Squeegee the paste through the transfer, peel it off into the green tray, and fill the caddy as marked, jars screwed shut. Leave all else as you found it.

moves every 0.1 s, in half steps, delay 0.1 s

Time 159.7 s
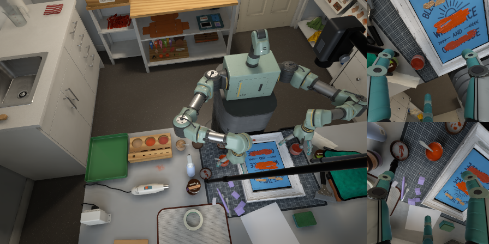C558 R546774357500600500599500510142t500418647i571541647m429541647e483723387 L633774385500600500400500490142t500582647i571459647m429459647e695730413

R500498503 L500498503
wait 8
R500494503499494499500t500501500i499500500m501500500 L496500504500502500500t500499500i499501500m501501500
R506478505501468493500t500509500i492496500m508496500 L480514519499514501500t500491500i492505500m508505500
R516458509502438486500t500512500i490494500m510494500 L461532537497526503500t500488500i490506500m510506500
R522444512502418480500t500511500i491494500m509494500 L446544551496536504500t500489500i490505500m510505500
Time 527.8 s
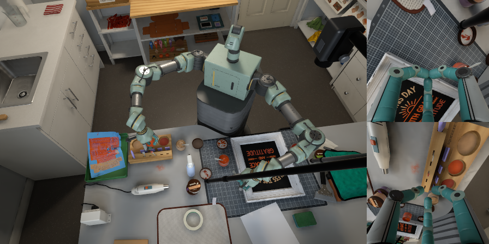C558 R437773388515599495515503599019t500483647i515509647m485509646e431712461 L556795342467594510410465524005t500511631i507499632m488493633e634738371

R607432527477448471500 L454444601531460525500
R607434527473448473500 L445448593525470523500
R606434526472450474500 L439450585521480519500
R607434527469450475500 L433450582516488518500
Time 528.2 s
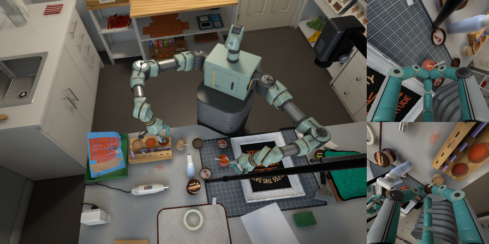C558 R457761392534593488484518597019t500482647i515509647m485509646e427710468 L547785360450585516414449496005t500511631i507499632m488493633e642740375

R607432527468452476500 L427450577515490516500
R607434527465452476500 L420450576514490518500
R607432527462454476500 L413452575514490518500
R602438525464458478500e497514503 L409452574515492516500e436502472
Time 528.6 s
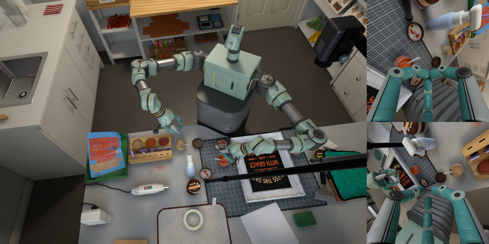C558 R477749396551584483460541582019t500482647i515509647m485509646e425711472 L533777373440578519420442485005t500511631i507499632m488493633e638741373

R570456518474472484500 L406452571513492515500
R533478511 L406452571513492515500
L407450570513492515500
R500496503 L415454566513492515500
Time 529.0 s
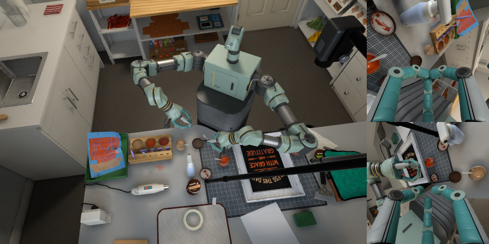C558 R489742399561577480452555568019t500482647i515509647m485509646e424713473 L516768386432570522427436476005t500511631i507499632m488493633e626741368

L441468547509494511500
L470482527505496507500
hold
L499496504501500501500
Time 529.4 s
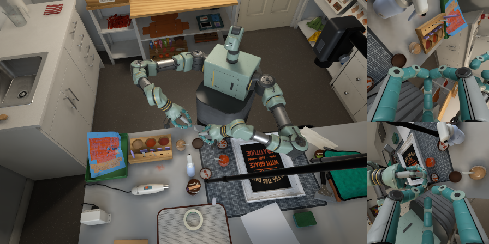C558 R489742399561577480452555568019t500482647i515509647m485509646e424713473 L506763393427565523431434470005t500511631i507499632m488493633e615742365

hold
hold
hold
hold
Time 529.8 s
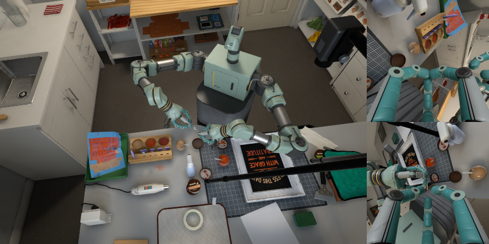C558 R489742399561577480452555568019t500482647i515509647m485509646e424713473 L505763394427564524432434470005t500511631i507499632m488493633e615742365

hold
R513506509
R526516516
R535528513
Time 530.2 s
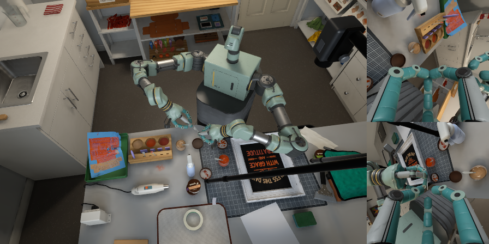C558 R490743399561577480452555568019t500482647i515509647m485509646e424713473 L505763394427564524432434470005t500511631i507499632m488493633e615742365

R534532501
R529532494 L501498501
R525528493
R517518496
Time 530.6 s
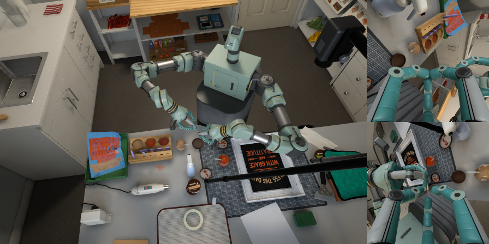C558 R496749399561577480452555568019t500482647i515509647m485509646e424716471 L506763393427564524432434470005t500511631i507499632m488493633e615742365

hold
hold
Rt500504500i496497500m503498500
Rt500505500i495497500
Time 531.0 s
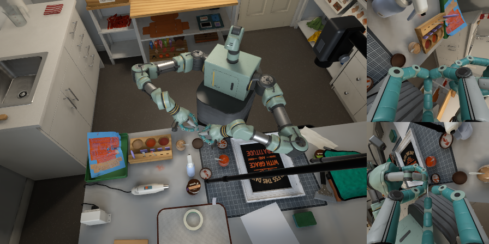C558 R497751399561577480452555568019t500483647i515509647m485509646e425717469 L506763393427564524432434470005t500511631i507499632m488493633e615742365

Rt500505500i495497499m504498500
Rt500505500i495497499m504497500
Rt500505500i495497500m504497500
Rt500505500i496498500m504497500
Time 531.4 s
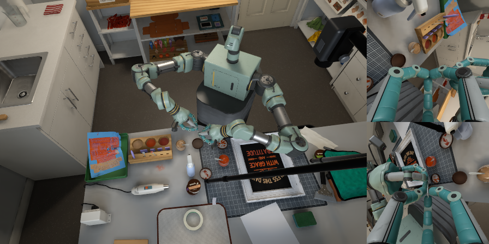C558 R497751399561577480452555568007t500489647i509505646m489506647e425717470 L506763393427564524432434470005t500511631i507499632m488493633e615742365

Rt500505500i496498500m504498500
Rt500501499i498499499m502499499
Rt500504497i493496496m506497496
Rt500507496i489493493m510495494
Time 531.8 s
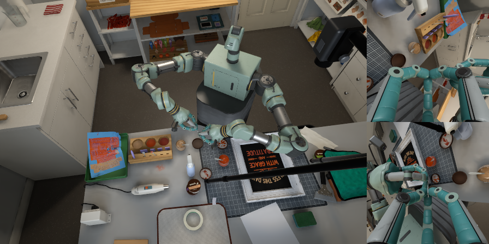C558 R497751399561577480452555568003t500491647i508505647m491505647e425717470 L506763393427564524432434470005t500511631i507499632m488493633e615742365

Rt500509495i488493492m511494493
Rm510494494
hold
Ri490493493
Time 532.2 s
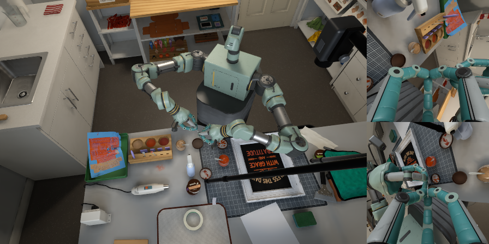C558 R497751399561577480452555568000t500492646i506504646m492505646e425717470 L506763393427564524432434470005t500511631i507499632m488493633e615742365

hold
hold
Li498500499m503502499
Lt500500501i499500500m501500500
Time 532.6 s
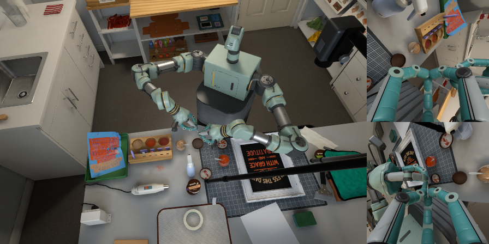C558 R497751399561577480452555568000t500492646i507504646m492504646e425717469 L506763393427564524432434470005t500511631i507499632m488493633e615742365

Lt500502500i501499500m499499500
Lt500503500i503498500m497498500
Lt500504500i504498500m496498500
Lt500510501i512492501m492495500
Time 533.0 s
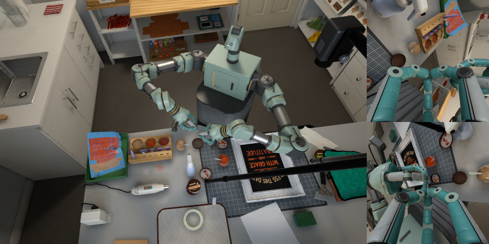C558 R497751399561577480452555568000t500492646i506504646m492504646e425717470 L506763393427564524432434470010t500513631i509498632m486492633e615742365

Li510492501m495497500
hold
hold
Li501498500
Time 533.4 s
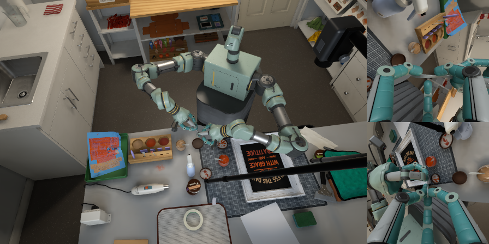C558 R497751399561577480452555568000t500492646i506504646m492504646e425717470 L506763393427564524432434470028t500522632i519490633m480489633e615742365

hold
hold
hold
hold
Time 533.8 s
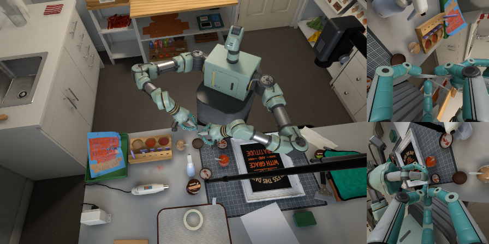C558 R497751399561577480452555568000t500492646i506504646m492504646e425717470 L506763393427564524432434470029t500523632i519489633m480489633e615742365

L508490500
L522478496
R493490505 L538474491497500500500t500499500i498501499m502501499
R481476509 L547482486492502500500t500496499i495503498m505503497
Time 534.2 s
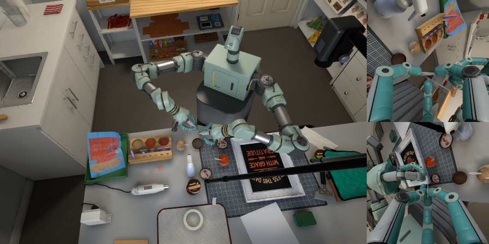C558 R497751399561577480452555568000t500492646i506504646m492504646e425717470 L508761393427564524432434470029t500523632i519489633m480489633e616741366

R455474505507508504500 L553510481480508498500t500499500i499501499m502501499
R426486495523524510500 L553546475464514495500t500498499i497502498m504502498
R403506482535538518500 L551580471451520491500t500500501i500500501m500500501
R390518475541548524500 L552598469446524488500t500498499i497502499m502501499
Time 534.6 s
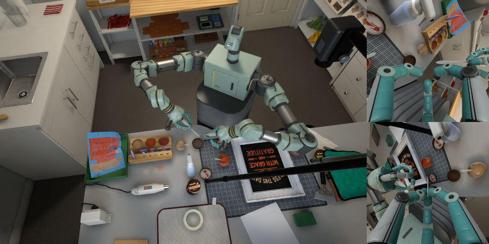C558 R488748399557580482457548576000t500492646i506504646m492504646e424714472 L517765388429569518429431484022t500520631i516491631m484491631e625740368

R385526471541554526500 L552602469444526487500t500501501i502499502m499499502
R384526473540556528500 L554602471446526486500t500500501i501499501m498499501
R383528472535558529500 L552600469447526484500m498499501e529512513
R383528472531558531500 L552602469450528481500e525514512
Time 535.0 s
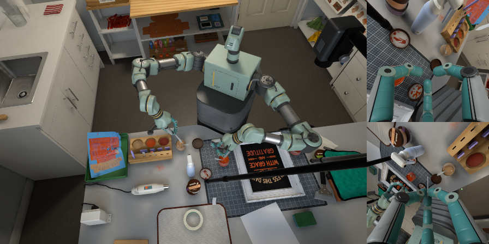C558 R466753393538592488480521596000t500492646i506504646m492504646e427707470 L527784382437577503424437518023t500520633i517490632m483490632e633743371

R383530472530560533500 L541580475458522484500e513508506
R383528472526562534500 L525546487477514490500e507508504
R387532473523562534500
R395538475519562536500 L501500501499500499500
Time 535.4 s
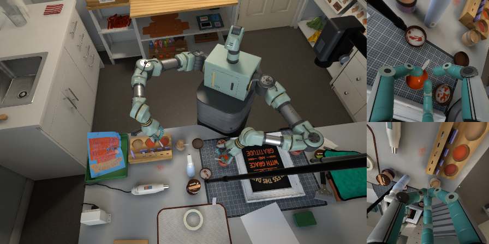C558 R444759388517599495515502599000t500492646i506504646m492504646e433704463 L533797378443582493423450541023t500520633i517490632m483490632e636745373

R417552481513550531500
R444568487507530520500
R469580496 L500496503
R484588499
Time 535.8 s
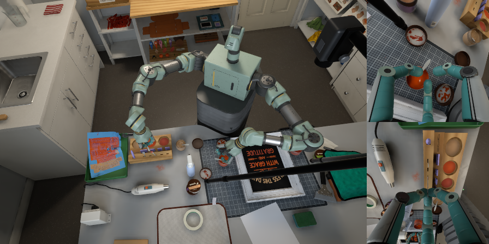C558 R430769384500600501541499591000t500492646i506504646m492504646e438706455 L534798378444582493423451540023t500520633i517490632m483490632e636745373

R496576502
R500548503
R502518504i491492494m509494494
R502502504
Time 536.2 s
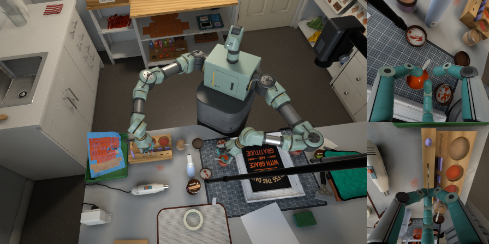C558 R429781384500600501542500591000t500492646i506504646m492504646e436714454 L533797378444582493423451540023t500520633i517490632m483490632e636745373

hold
hold
hold
hold
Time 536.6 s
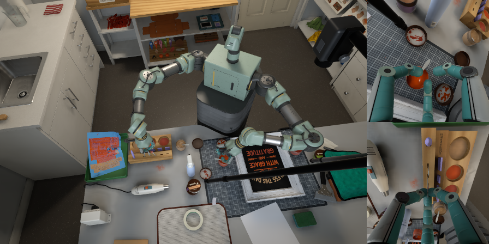C558 R429781384500600500541500591000t500492646i507503646m492504646e435714454 L534797378444582493423451540023t500520633i517490632m483490632e636745373

R502504504t500508496i491493494m508495495 L485510502501504487500
R500506506t500507496 L469520501501506472500
R500508506i492494495m507495496 L459526501504508463500
L460526502504508463500
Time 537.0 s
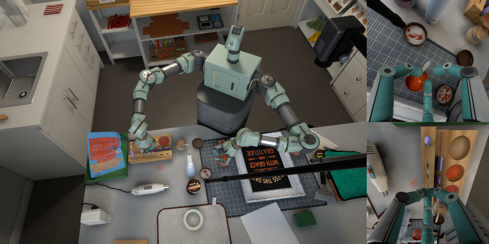C558 R429782384500600500541500591000t500492646i507503646m492504646e435715454 L531800377452588495419458542023t500520633i517490632m483490632e631744370

Rt500507497i493494495m507496496 L472522501502506474500
L483520504
L493516502
Rm506496496 L496516502
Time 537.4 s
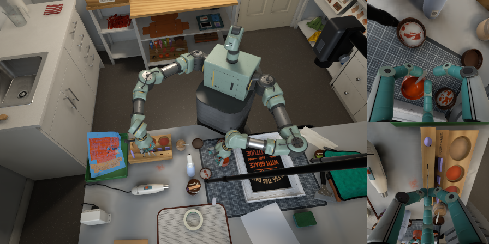C558 R429783384500600500541500591000t500492646i507503646m492504646e435715455 L526805377465594497416470544023t500520633i517490632m483490632e616742366

L496510502
hold
R500498503
hold
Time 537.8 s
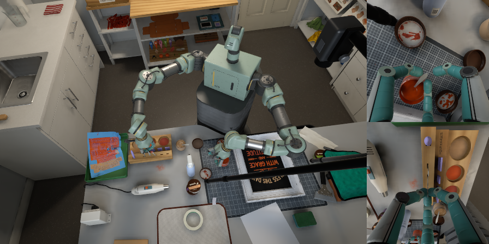C558 R429783384500600500541500591000t500492646i507503646m492504646e435715455 L525807377465594497416470544023t500520633i517490632m483490632e615744365

hold
L504500501t500499500m501500500
L507502498t500497498i497502498m503502498
R500502503 Lt500496500i498502500m503502500
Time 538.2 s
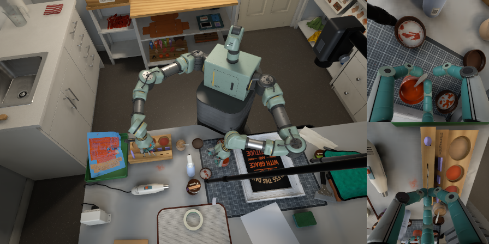C558 R429783385500600500541500591000t500492646i507503646m492504646e435715455 L526807377465594497416469544023t500519633i517490632m483490632e615744365

R501504501 Lt500495501i497502501m504502501
R500508503 Lt500496501i497502501m503502501
R500508503 Lt500496500i496502500m504502500
Lt500495500i496502500m504503500
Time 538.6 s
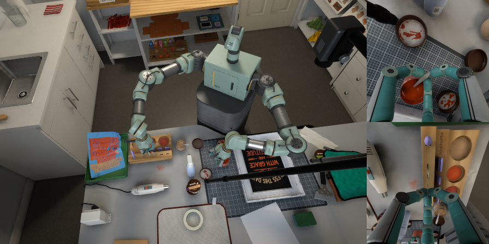C558 R429784384500600500541500591000t500492646i507503646m492504646e435716455 L526807377465594497416469544013t500514633i513493633m487492633e615744366

Lt500495500i500499500m501500500
R503498503 Lt500499498i497501498m502501498
Lt500499497i494504496m505502496
Lt500499497i493505495m506503496
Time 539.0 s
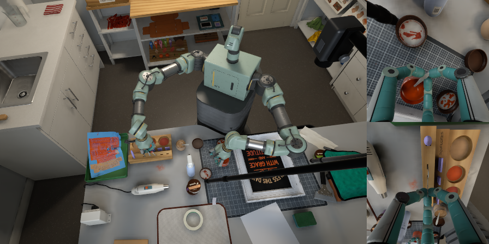C558 R429785384500600500541500591000t500492646i507503646m492504646e435716455 L526807377465594497416470544010t500511633i513492633m488494632e615744366

Li494504496m505502497
Lm504500498
R500500503t500505497i495495497m505497498 L500496503
R500516503t500502499i498498499m502499499 L497488503
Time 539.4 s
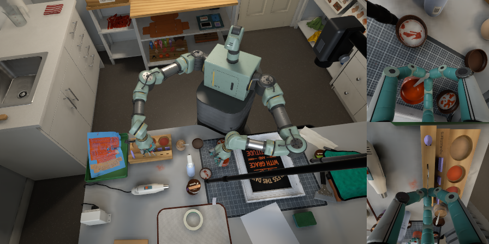C558 R429785384500600500541500591000t500492646i507503646m492504646e435716455 L526807377465594497416470544008t500511631i512494632m490495631e615744366

R500530503t500499500i501500500m499500500 L493478502
R502528504t500498500i502501500m498501500 L489468501
R500514503t500497500i503502500m497502500 L489462501
Rt500496500i504502500m496502500 L490448502i494502496
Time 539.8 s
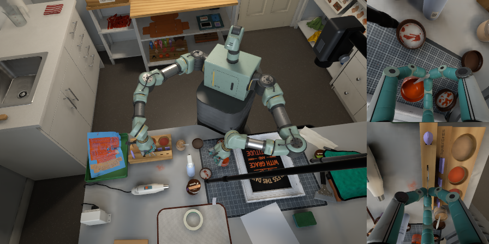C558 R429789384500600501541500591004t500490647i509504647m491505646e434719454 L525804377465594497416469544008t500511631i512494632m490495631e615743365

R503492503t500496500i503502500m497502500 L492434503t500499500
R509468505499496499500t500494500i505503500m496503500 L488424508504494501500
R520442508497490494500t500496500 L486426512510482504500
R546422515492472485500i503502500 L484438515524454509500m505500498
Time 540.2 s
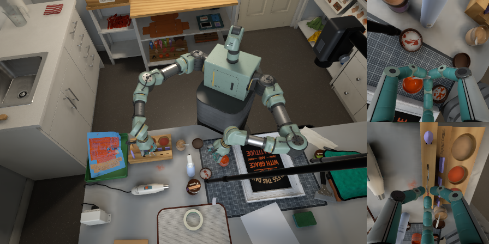C558 R429787385500600500540500592015t500484647i513507647m486507646e434718455 L523793377464593498415469542007t500510631i511495631m489495631e613737365

R573418523487456475500m499501501 L485452516539428514500t500499499i496501498m504502498
R592416530484444470500 L485464519550410516500
R599418531480442468500 L484466518556406516500e511530502
R599418531477442469500 L481464521560406514500
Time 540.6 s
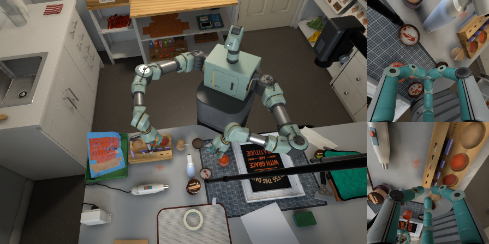C558 R443772388515599494514503599019t500483647i515508647m485509647e431711461 L520784380457590502410457493006t500510631i511496631m489495631e613737365

R599418531473442470500 L478464521564408513500m505500497
R599418531472442472500 L478464524566410511500
R600418529469444472500 L478466524567412510500
R600420529466446472500 L478464524570414507500i495500498m504501498
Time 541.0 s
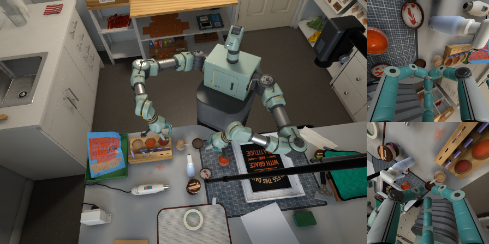C558 R461758393536593488480520596019t500483647i515508647m485509647e427709469 L515778384447584509436467431006t500510631i511496631m489495631e614743365

R600420529462448473500 L477464522572416504500
R599420531459450474500 L477464522577418502500
R593424528459454476500e492510512 L478466524578420501500
R565446521471468484500 L478466524581422500500
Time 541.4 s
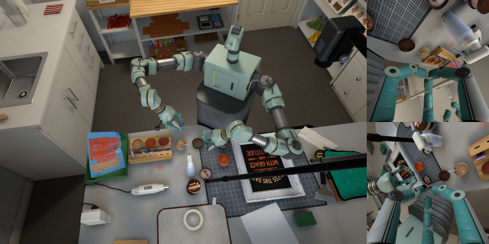C558 R480743398555582482457546578019t500483647i515508647m485509647e425710473 L511771388438577516482505402006t500510631i511496631m489495631e612749366

L480464522582424499500
L478464521582430496500
L480468519576438496500
L487478515555456496500
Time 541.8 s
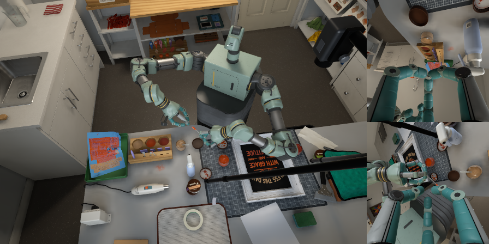C558 R486738400561577480452555568019t500483647i515508647m485509647e424710474 L507765392430568522525553419006t500510631i511496631m489495631e609757367

L493488510531476499500
Lm505500498
hold
hold
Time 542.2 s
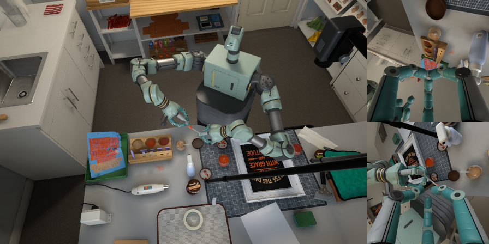C558 R486738400561577480452555568019t500483647i515508647m485509647e424710474 L505763393427564524537567435006t500510631i511496631m489495632e607761367

R501498501
hold
hold
hold
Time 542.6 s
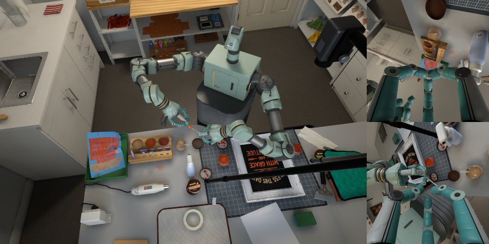C558 R486738399561577480452555568019t500483647i515508647m485509647e424710474 L505763393427564524537567435006t500510631i511496631m489495632e607761367

R503498503 L501498501502500515500i494501497m505502497
R504500504501502499500 L501500501507502531500t500499499m506502496
R507502504 L503504500510504542500
L503504497511504545500i494501497e547580543
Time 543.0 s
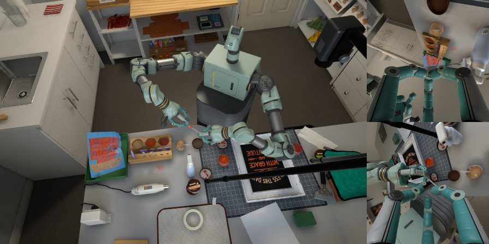C558 R486739400561577480453555569019t500483647i515508647m485509647e424710474 L505763393421555526529572437006t500509630i511496631m489495631e610765369

R506500503 L501504499511502545500t500499500
R504500504500502500500 L500502500511502545500i493501496
R506502505 L499504501511502545500
R506504505501502499500 L499504501510502542500
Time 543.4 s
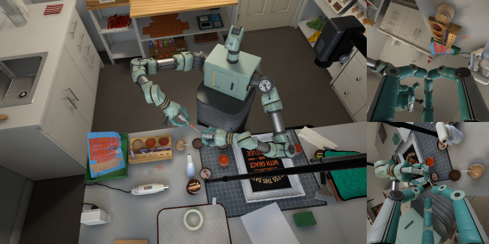C558 R487739400561577480453555569019t500483647i515508647m485509647e424711474 L505763393409529531506581441005t500509630i511496631m489495631e618780377

R517518499 L500502500506502529500m507501496
R529534494
R535542491 Li494500497
R531534493
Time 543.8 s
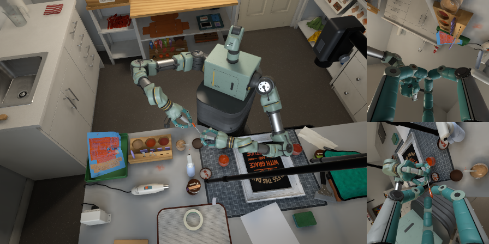C558 R490743399561577481454555570019t500483647i515508647m485509647e424713473 L505763393406513532492583444005t500509630i511496630m489495631e620790385

R518520498
hold
hold
R501498501t500505500i496498500m504498500
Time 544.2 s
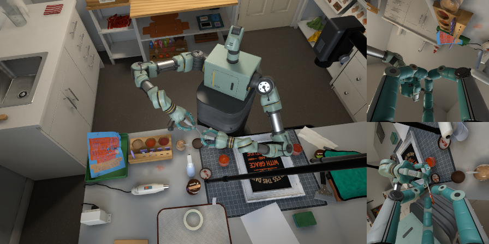C558 R493747398561577480454555570019t500483647i515508647m485509647e424715471 L505764393406513532492583444005t500509630i511496630m489495631e620790385

Ri495498500m505497500
R501498501t500505500i495498500m505497500
Rt500505500i495497500m505497500
Rt500505500i495497500m505497500
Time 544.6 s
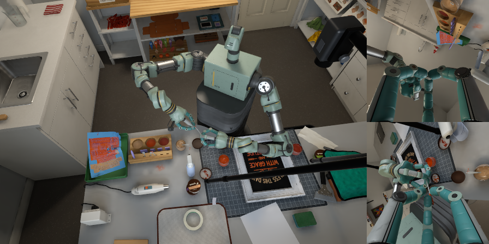C558 R493747398561577480454555570009t500488647i511506647m489506647e424715471 L505764393406513533492583444005t500509630i511496630m489495631e620790385

Rt500505500i495497500m505497500
Rt500505500i495497500m505497500 Li493500497
Rt500504498i495497497m506497497
Rt500506497i493496496m507496496
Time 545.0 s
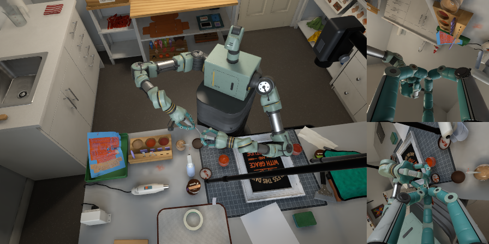C558 R493747398561577480454555570000t500493648i507504648m493504648e424715471 L505764393406513533492583444005t500509630i511496630m489495631e620790385

Ri493496496m507496496
Rm507496496
hold
hold
